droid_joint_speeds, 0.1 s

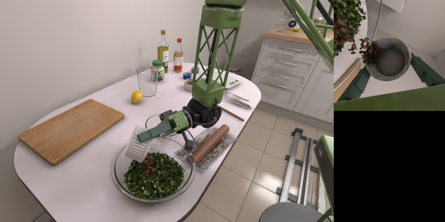R joints -9 44 136 133 85 -130, 748 289 175, 56 83 -7, -51 41 75, 91. Torso joints 554. Base. Camera 530 617 545, 31 -76 -57, -92 -40 3

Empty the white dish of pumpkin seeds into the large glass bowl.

[0.03, 0.01, -0.02, -0.23, 0.02, -0.53, 0.22, 0.001, 0.000, 0.000, 0.00]
